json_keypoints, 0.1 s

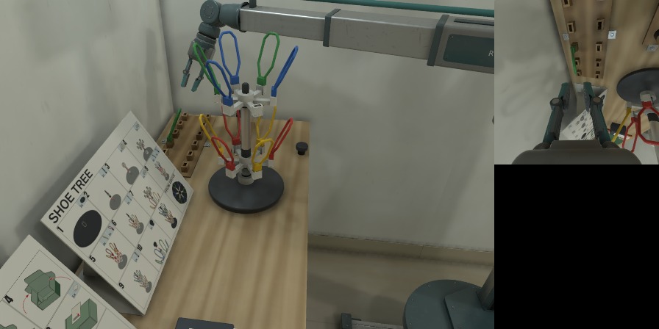R 997 -280 235, 35 29 -89, -94 11 -33, 24. Base. Camera 652 834 749, 12 -80 -59, -99 -14 -1
{"arm": {"points": [954.9, -313.8, 341.9, 1017.7, -282.0, 242.3, 976.5, -277.3, 227.6]}, "base": [0.0, 0.0, 0.000]}

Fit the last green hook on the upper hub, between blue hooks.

{"arm": {"points": [971.6, -305.2, 291.8, 1038.6, -273.6, 194.8, 998.3, -273.5, 177.0]}}
